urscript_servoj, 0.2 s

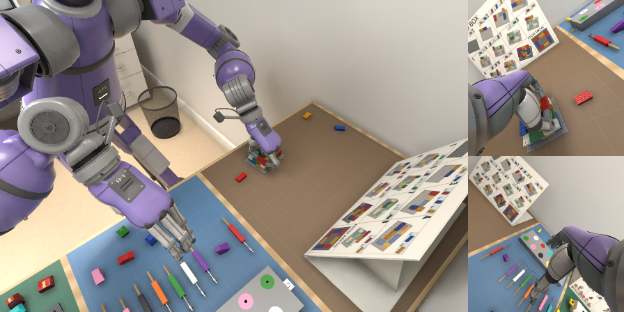R joints 69 62 -34 143 -129 97 -119, 419 -206 225, 0 0 -100, 100 0 0, 96, tips 15 -12 123, 21 106 124, 4 106 125, -13 107 122. L joints 41 48 -41 125 20 -69 43, 432 160 21, 0 0 -100, -98 21 0, 16, tips 17 -25 107, 18 -67 108, 7 -45 63, -11 -43 56. Torso joints 404. Base. Camera 658 -331 655, -37 55 -75, 85 52 -4
servoj([1.2104, 1.0836, -0.5903, 2.5021, -2.2529, 1.6871, -2.0855]) # right
rq_move(0) # right
set_thumb([0.015, -0.012, 0.123]) # right
set_index([0.021, 0.106, 0.124]) # right
set_middle([0.004, 0.106, 0.125]) # right
set_ring([-0.013, 0.107, 0.122]) # right
servoj([0.7124, 0.8397, -0.7117, 2.1786, 0.3458, -1.1967, 0.7528]) # left
rq_move(212) # left
set_thumb([0.017, -0.025, 0.107]) # left
set_index([0.018, -0.067, 0.108]) # left
set_middle([0.007, -0.045, 0.063]) # left
set_ring([-0.011, -0.043, 0.056]) # left
set_torso([0.404])
set_base([0.000, 0.000, 0.0000])

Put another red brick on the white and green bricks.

servoj([0.7127, 0.8400, -0.7114, 2.1791, 0.3469, -1.1975, 0.7526]) # left
rq_move(251) # left
set_thumb([0.017, -0.032, 0.104]) # left
set_index([0.018, -0.058, 0.105]) # left
set_base([0.000, 0.000, -0.0001])
